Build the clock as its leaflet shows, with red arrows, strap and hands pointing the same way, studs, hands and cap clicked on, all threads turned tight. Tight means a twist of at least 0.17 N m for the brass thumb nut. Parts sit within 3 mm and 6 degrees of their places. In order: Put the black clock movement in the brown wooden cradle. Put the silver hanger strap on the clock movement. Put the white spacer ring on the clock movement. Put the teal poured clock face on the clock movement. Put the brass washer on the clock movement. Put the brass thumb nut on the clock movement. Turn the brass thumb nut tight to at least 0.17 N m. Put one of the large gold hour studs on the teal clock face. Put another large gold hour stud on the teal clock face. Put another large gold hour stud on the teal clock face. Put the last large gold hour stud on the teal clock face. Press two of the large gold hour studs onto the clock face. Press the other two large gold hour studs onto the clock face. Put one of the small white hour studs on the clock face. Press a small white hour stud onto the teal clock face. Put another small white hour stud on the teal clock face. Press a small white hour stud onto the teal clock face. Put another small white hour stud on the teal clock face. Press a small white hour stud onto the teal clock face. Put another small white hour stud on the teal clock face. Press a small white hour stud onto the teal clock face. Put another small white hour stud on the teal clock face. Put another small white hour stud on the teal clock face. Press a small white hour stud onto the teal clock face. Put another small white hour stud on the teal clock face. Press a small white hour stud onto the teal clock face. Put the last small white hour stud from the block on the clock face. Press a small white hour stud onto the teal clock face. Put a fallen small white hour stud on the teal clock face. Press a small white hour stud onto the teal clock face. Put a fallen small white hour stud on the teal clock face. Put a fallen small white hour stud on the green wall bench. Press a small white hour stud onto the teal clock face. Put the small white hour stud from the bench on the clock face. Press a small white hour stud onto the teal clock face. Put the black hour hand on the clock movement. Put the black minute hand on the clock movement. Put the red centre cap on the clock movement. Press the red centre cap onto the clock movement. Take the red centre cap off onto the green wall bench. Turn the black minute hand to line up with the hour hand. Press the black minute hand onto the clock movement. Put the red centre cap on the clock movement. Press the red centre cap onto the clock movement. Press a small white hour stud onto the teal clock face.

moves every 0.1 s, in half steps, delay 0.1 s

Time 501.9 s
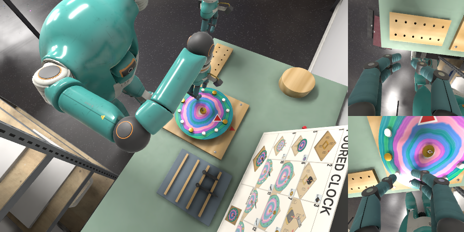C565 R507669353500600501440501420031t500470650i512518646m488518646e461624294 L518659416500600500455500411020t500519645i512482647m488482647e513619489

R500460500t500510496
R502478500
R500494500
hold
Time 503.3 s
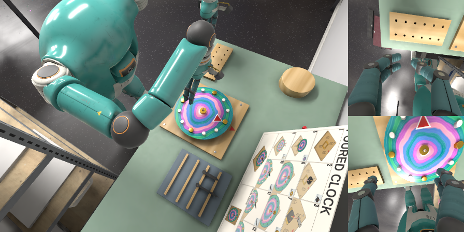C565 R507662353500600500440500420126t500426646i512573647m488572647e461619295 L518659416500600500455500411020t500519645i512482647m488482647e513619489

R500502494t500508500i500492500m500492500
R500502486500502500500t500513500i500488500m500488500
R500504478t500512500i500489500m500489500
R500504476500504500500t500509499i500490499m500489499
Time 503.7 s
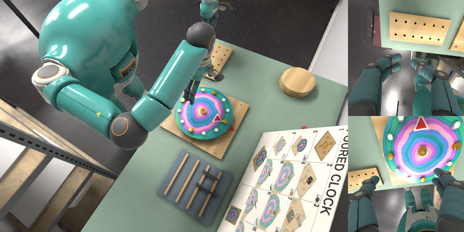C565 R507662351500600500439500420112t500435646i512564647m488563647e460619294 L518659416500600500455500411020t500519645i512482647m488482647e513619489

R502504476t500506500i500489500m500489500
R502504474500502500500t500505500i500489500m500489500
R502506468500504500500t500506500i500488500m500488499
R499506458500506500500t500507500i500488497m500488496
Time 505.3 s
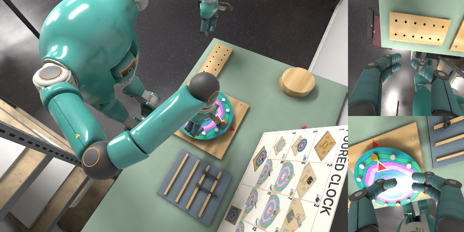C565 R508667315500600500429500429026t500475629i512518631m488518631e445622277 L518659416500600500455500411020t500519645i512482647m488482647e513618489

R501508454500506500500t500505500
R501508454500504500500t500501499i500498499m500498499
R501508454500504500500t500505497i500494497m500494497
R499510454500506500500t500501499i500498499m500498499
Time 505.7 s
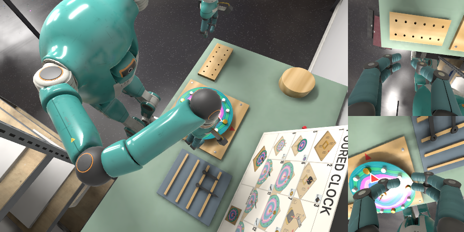C565 R508668305500600501427500432019t500480629i512517630m488517630e441623274 L518659416500600500455500411020t500519645i512482647m488482647e513618489

R499512454498506500500t500500501i500501501m500501501
R501514454498504500500i500503502m500503502
R501514456500504500500
R499514460500504500500
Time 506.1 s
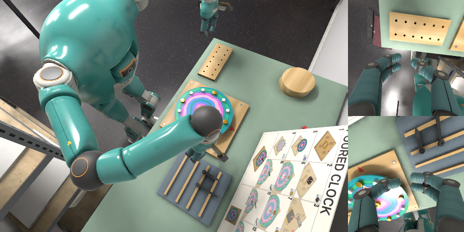C565 R508671295500600500424500435018t500481629i512517630m488517630e438624271 L518659416500600500455500411020t500519645i512482647m488482647e513618489

R499514462500506498500
R501516462
R501518464500504500500
R501518466498504500500
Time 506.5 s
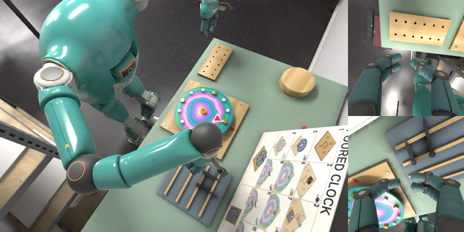C565 R508674287500600501422501437019t500481629i512517631m488517631e435626270 L518659416500600500455500411020t500519645i512482647m488482647e513618489

R502516470498504500500
R500514480
R500514488
R500514492
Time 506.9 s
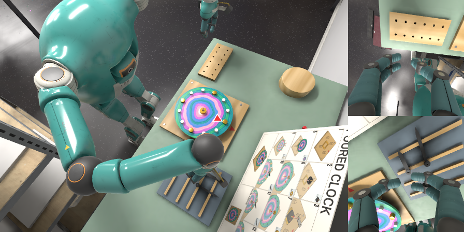C565 R508678281500600500421500439019t500481629i512517631m488517631e434627269 L518659416500600500455500411020t500519645i512482647m488482647e513618489

R500514496
R500514498
R500512498
hold
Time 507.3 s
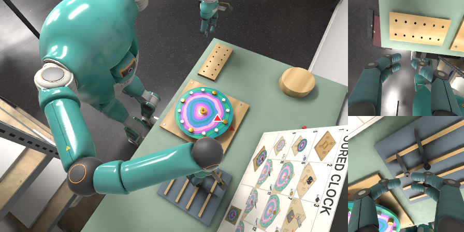C565 R508681280500600500421500439019t500481629i512517631m488517631e434629269 L518659416500600500455500411020t500519645i512482647m488482647e513618489

hold
hold
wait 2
R494510504500498500500
R490520506500494500500
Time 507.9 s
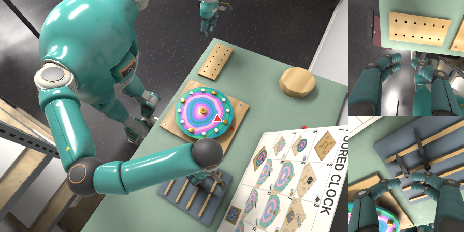C565 R508681280500600500421500439019t500481629i512517631m488517631e434629269 L518659416500600500455500411020t500519645i512482647m488482647e513618489

R492524504
R496520502
R500512502
R500504500
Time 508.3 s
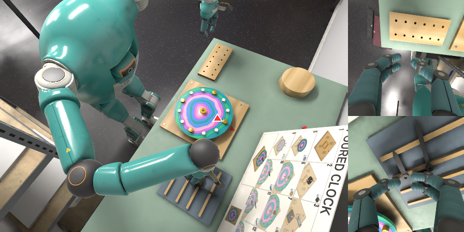C565 R507686281500600500422500437019t500481629i512517631m488517631e433631268 L518659416500600500455500411020t500519645i512482647m488482647e513618489

hold
hold
Rt500505500i500496500m500496500
Rt500506500i500495500m500495500
Ri500495500m500495500
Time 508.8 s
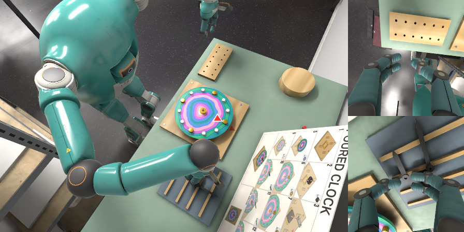C565 R507686281500600500422500437015t500483629i512516631m488516631e433631268 L518659416500600500455500411020t500519645i512482647m488482647e513618489

Rt500504500i500495500m500495500
Rt500503500i500495500m500495500
Rt500498500i500499500m500495500
Rm500495500
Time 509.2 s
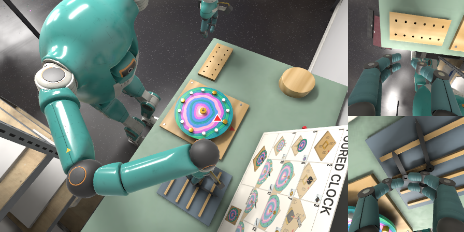C565 R507686281500600500422500437006t500487630i512511631m488510631e433631268 L518659416500600500455500411020t500519645i512482647m488482647e513618489

Rt500501499i500498499m500499499
Rt500504498i500496498m500499498
Rt500506497i500495498m500498498
R500498500
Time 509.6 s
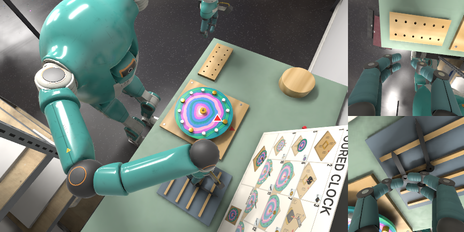C565 R507686281500600500422500437005t500487630i512511631m488507630e433631268 L518659416500600500455500411020t500519645i512482647m488482647e513618489

R500492500
R500482502i500494497
R500470514t500505498
R502464532
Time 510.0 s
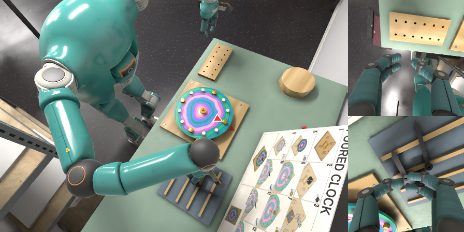C565 R507683282500600500422500437004t500487629i512511631m488505629e433630268 L518659416500600500455500411020t500519645i512482647m488482647e513618489

R505464568
R506466602498500502500
R504466618496502502500
R506468620e549478535
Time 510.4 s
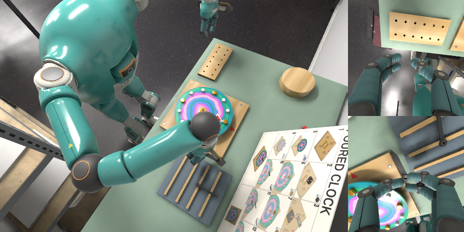C565 R507676298500600498422499437003t500487630i512511631m488505629e437627271 L518659416500600500455500411020t500519645i512482647m488482647e513618489

R506474618498502502500
R506476618498502502500
R504480610498502502500
R503484598
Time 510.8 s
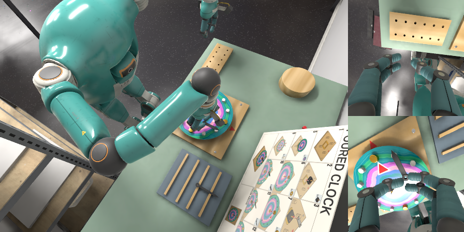C565 R509670324499600496421496438003t500487630i512511631m488505629e448623280 L518659416500600500455500411020t500519645i512482647m488482647e513618489

R503500566498500500500
R503512536
R500512514
hold
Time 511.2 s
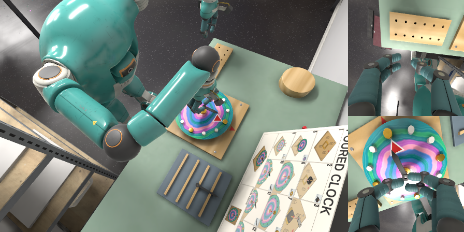C565 R509670336499600494421495439003t500487630i512511631m488505629e456623288 L518659416500600500455500411020t500519645i512482647m488482647e513618489

hold
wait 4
R500502498500504500500
R500504498500508498500
R498506500
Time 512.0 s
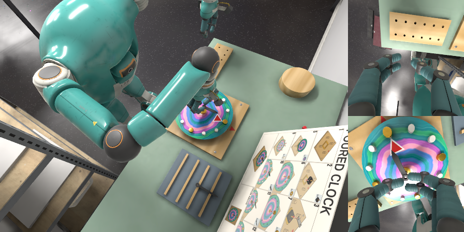C565 R509671336499600494421496439003t500487630i512511631m488505629e456623288 L518659416500600500455500411020t500519645i512482647m488482647e513618489

R498506502
R500506502
R500506502
R500508500
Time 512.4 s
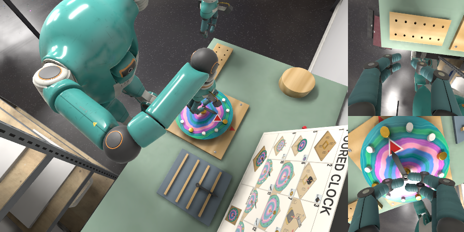C565 R509672336499600494419496441003t500487630i512511631m488505629e456624287 L518659416500600500455500411020t500519645i512482647m488482647e513618489

hold
R500504500
hold
hold
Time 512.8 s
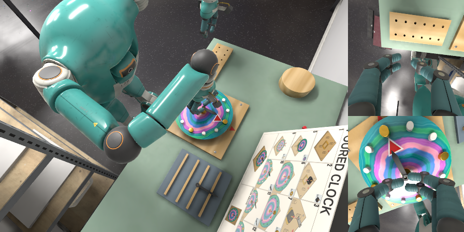C565 R509673336500600494419496441003t500487630i512511631m488505629e456624287 L518659416500600500455500411020t500519645i512482647m488482647e513618489

hold
R500508498
R500516498
R500518500
R500514500
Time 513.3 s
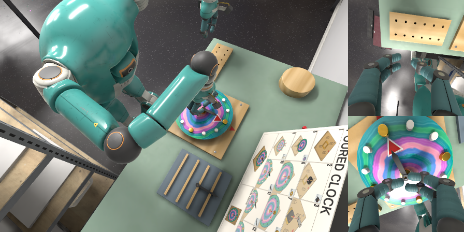C565 R509675336499600494419496441003t500487630i512511631m488505629e456625287 L518659416500600500455500411020t500519645i512482647m488482647e513618489

Rt500504498
R500502500t500502498i500495497m500501500
Rt500503498i500494497
Rt500504498m500499500
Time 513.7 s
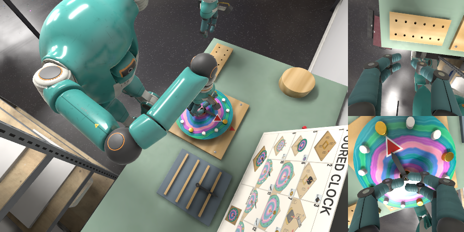C565 R509676336500600494419496441003t500488630i512511631m488505629e456626287 L518659416500600500455500411020t500519645i512482647m488482647e513618489

Rt500503499i500495498m500501501
Rt500503498i500495497m500500501
R500502500500502500500
R500500500500508500500
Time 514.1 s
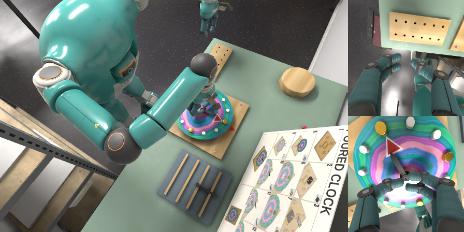C565 R509676336500600494419496441004t500487630i512511631m488506629e456626287 L518659416500600500455500411020t500519645i512482647m488482647e513618489

R500502500500512500500t500503499
R502510500
R500518500
R500526500
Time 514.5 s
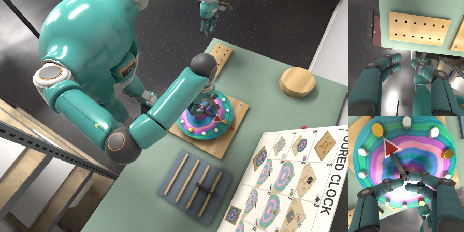C565 R509677336499600494416496446004t500487629i512511631m488506630e456626287 L518659416500600500455500411020t500519645i512482647m488482647e513618489

R500530500t500504498i500494498m500499499
hold
Rt500504499i500493499m500498499
R500510498t500505499m500498499
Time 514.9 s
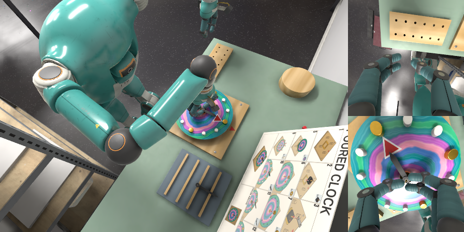C565 R509679336500600494416497446003t500489627i512512629m488505629e456627287 L518659416500600500455500411020t500519645i512482647m488482647e513618489

R498502498i500492499
R500496498
R500492498
R500494500
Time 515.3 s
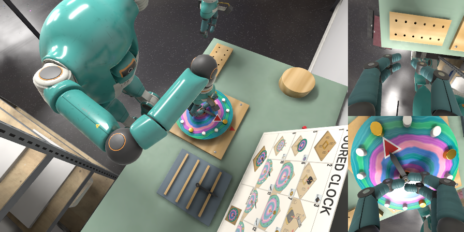C565 R509678336499600494416496446001t500489629i512511631m488503628e456627287 L518659416500600500455500411020t500519645i512482647m488482647e513618489

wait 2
R500498500t500503498i500496498
R500500500t500500499i500499500
R500502500t500498500i500501500m500502500
Rt500497500i500503500m500503500
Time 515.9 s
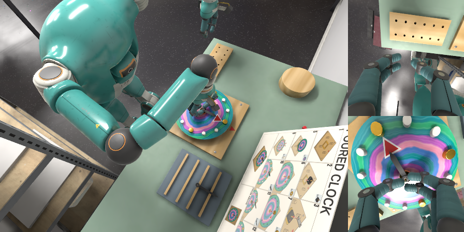C565 R509678336499600494416496446002t500488630i512512631m488503628e456627287 L518659416500600500455500411020t500519645i512482647m488482647e513618489

Rt500496500i500504500m500505500
Rt500493501i500507500m500511501
Rt500495500m500511502
R500500500t500498500i500502500
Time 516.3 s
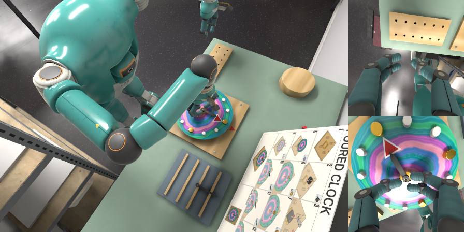C565 R509678336499600494416496446014t500482630i512517631m488511629e456627287 L518659416500600500455500411020t500519645i512482647m488482647e513618489

Ri500500499
R500498500
R500488500
R500474500m500501500
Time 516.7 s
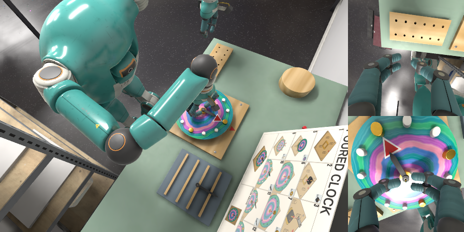C565 R509677336499600494416496446018t500481630i512518630m488517630e456627287 L518659416500600500455500411020t500519645i512482647m488482647e513618489

R500460494
R498456482
R493476442500496500500
R489500404502492500500
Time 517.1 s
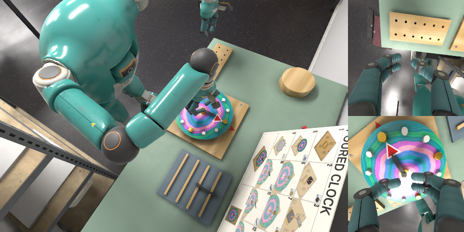C565 R508669333500600494416497446019t500481630i512518630m488517630e455623286 L518659416500600500455500411020t500519645i512482647m488482647e513618489

R486516382504490500500
R486524380502488500500
R486526382502490500500
R486524384502490500500
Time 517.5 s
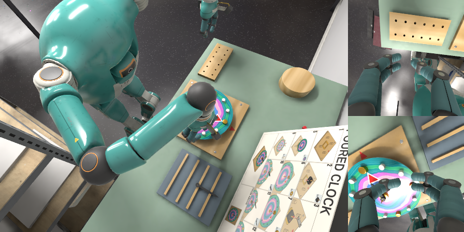C565 R505673309500600497420498439019t500481630i512518630m488517630e443625275 L518659416500600500455500411020t500519645i512482647m488482647e513618489

R486524382502490500500
R486524384502490500500
R486522392502490498500e460500479
R489520406500492498500
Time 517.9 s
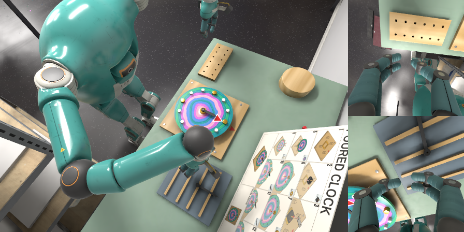C565 R502678283499600500425499434019t500481630i512518630m488517630e431627267 L518659416500600500455500411020t500519645i512482647m488482647e513618489

R491514432500494500500
R495510458500496500500
R500504480
L500500500
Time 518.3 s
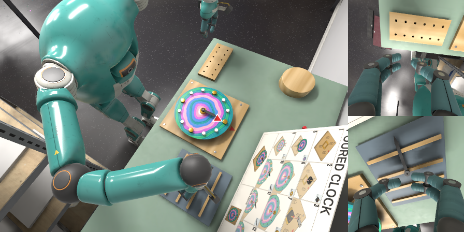C565 R501681270500600500428500431019t500481630i512518630m488517630e426628265 L518659416500600500455500411020t500519645i512482647m488482647e513618489

hold
hold
hold
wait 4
R498512502500498500500
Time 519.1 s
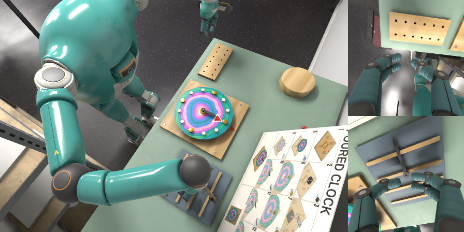C565 R501681270500600500428500431019t500481630i512518630m488517630e426628265 L518659416500600500455500411020t500519645i512482647m488482647e513618489

R496522504
R496524502500498500500
R500518500
R500512500
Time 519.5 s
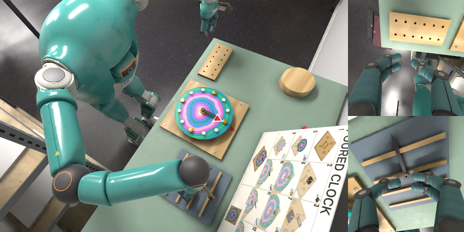C565 R500685271500600500429500430019t500481630i512518630m488517630e425629264 L518659416500600500455500411020t500519645i512482647m488482647e513618489

hold
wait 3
Rt500504500i500496500m500496500
Rt500505500i500495500
Rm500495500
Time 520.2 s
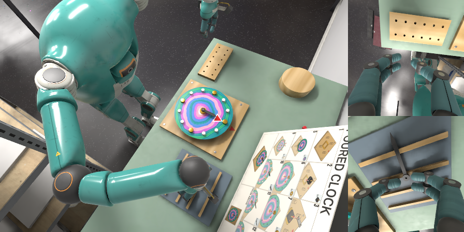C565 R500686271500600500429500430018t500482630i512517630m488517630e425630264 L518659416500600500455500411020t500519645i512482647m488482647e513618489

Rt500504500i500495500m500495500
Rt500503500i500495500m500495500
Rt500503499i500495500m500495500
Rt500499499i500501500m500495500
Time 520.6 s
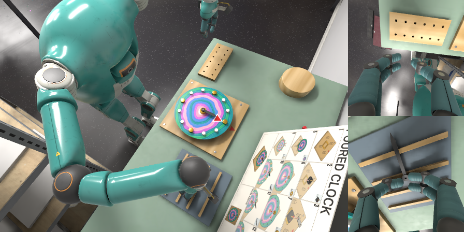C565 R500686271500600500429500430007t500487630i512512631m488511630e425630264 L518659416500600500455500411020t500519645i512482647m488482647e513618489

Ri500500499m500495500
Rt500501499i500498499m500500499
Rt500504498i500496499m500500499
Rt500507497i500494498m500498498
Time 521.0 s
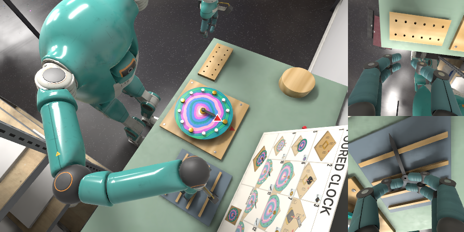C565 R500686271500600500429500430005t500486629i512512631m488506630e425630264 L518659416500600500455500411020t500519645i512482647m488482647e513618489

Rt500507496i500494497
R500498500t500507496i500493496
R500492500t500507496m500498499
R500482502i500492496
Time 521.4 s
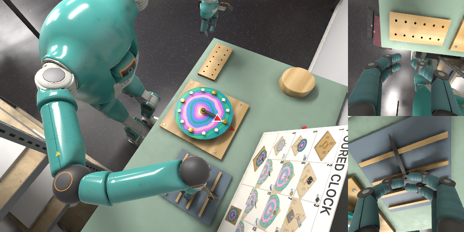C565 R500686271500600500429500430003t500488629i512512631m488505629e425630264 L518659416500600500455500411020t500519645i512482647m488482647e513618489

R502472512
R504468530
R509470566498500500500
R511474600
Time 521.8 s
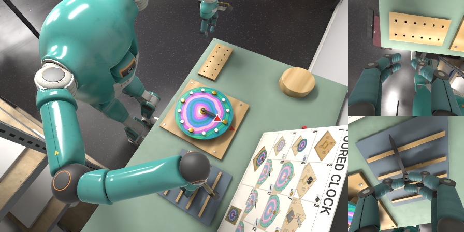C565 R501681274500600500429500430003t500488629i512512631m488503628e426628265 L518659416500600500455500411020t500519645i512482647m488482647e513618489

R514474616498502502500
R514474618
R516476616
R514478616498500500500
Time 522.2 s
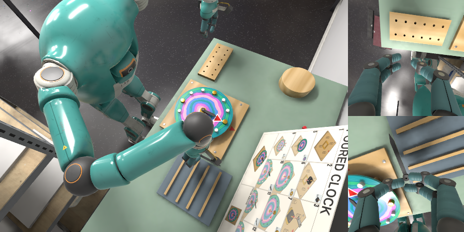C565 R504675297500600498428498430002t500488629i512512631m488503628e435626269 L518659416500600500455500411020t500519645i512482647m488482647e513618489

R514480616498502500500e563484547
R514480614498502502500
R514480606
R511486592500500500500
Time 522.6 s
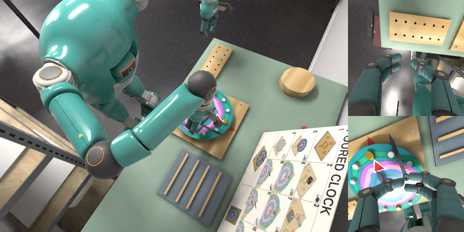C565 R507670322499600496427497431002t500488629i512512631m488503628e448623279 L518659416500600500455500411020t500519645i512482647m488482647e513618489

R507500560
R502512532500500500500
R502512512
hold
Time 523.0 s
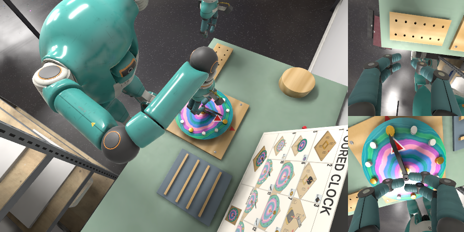C565 R508670336499600495427496431002t500488629i512512631m488503628e455623287 L518659416500600500455500411020t500519645i512482647m488482647e513618489

hold
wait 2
Rt500506497i500491495
hold
hold
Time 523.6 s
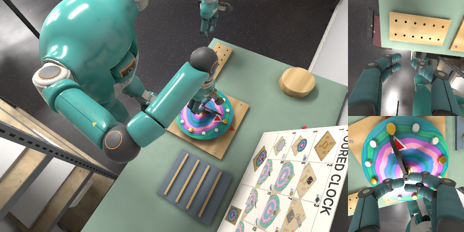C565 R508671336499600495427496431002t500488630i512512631m488503628e456623287 L518659416500600500455500411020t500519645i512482647m488482647e513618489

R500502500500504500500
R502504498498506500500
R502506500
R500506502500502500500
